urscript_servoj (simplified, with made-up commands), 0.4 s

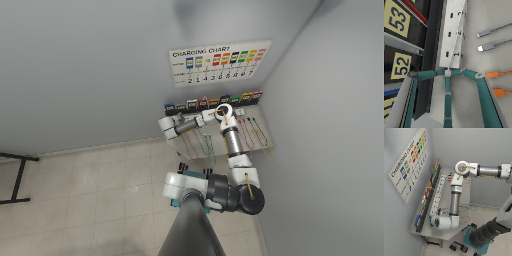R joints 84 -12 -120 98 56 -86 -51, 489 187 21, 50 -17 -85, -85 9 -52, 13, tips 0 -14 199, 11 8 199, -10 6 198. Torso joints 432. Base. Camera 37 10 1081, 35 7 -93, 20 -98 0
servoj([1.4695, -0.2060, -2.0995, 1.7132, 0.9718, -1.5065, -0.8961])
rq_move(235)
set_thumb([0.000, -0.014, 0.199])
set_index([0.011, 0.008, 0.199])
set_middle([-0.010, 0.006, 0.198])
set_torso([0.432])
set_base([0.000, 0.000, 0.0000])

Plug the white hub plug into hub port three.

servoj([1.4848, -0.2018, -2.0827, 1.7306, 0.9849, -1.5204, -0.8974])
rq_move(254)
set_thumb([0.000, -0.007, 0.197])
set_index([0.003, 0.000, 0.196])
set_middle([-0.006, 0.003, 0.197])
set_base([0.000, 0.000, -0.0001])
